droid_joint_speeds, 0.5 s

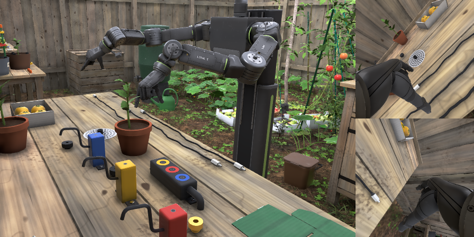R joints 80 34 -76 67 33 -78 25, 698 -321 146, -1 -56 -83, 100 -2 0, 61, tips 13 -11 103, 13 89 104, 5 37 63, -9 33 56, -18 32 51. L joints 64 33 -52 75 46 -75 26, 668 220 97, -5 3 -100, -100 8 5, 61, tips 13 11 103, 13 -89 104, 5 -36 63, -8 -34 56, -18 -33 50. Torso joints 682. Base. Camera 1161 1182 391, -51 -80 -31, -84 53 2

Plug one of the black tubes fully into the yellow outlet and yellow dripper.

[0.00, 0.00, 0.00, 0.00, 0.00, 0.00, 0.00, 0.25, 0.000, 0.000, 0.000, 0.000, 0.000, 0.000, 0.000, 0.000, 0.000, 0.000, 0.000, 0.000, 0.000, 0.000, 0.000, 0.46, -0.15, -0.65, -0.34, -0.28, -0.06, -0.03, 0.25, 0.000, 0.000, 0.000, 0.000, 0.000, 0.000, 0.000, 0.000, 0.000, 0.000, 0.000, 0.000, 0.000, 0.000, 0.000, 0.001, 0.000, 0.000, 0.000]
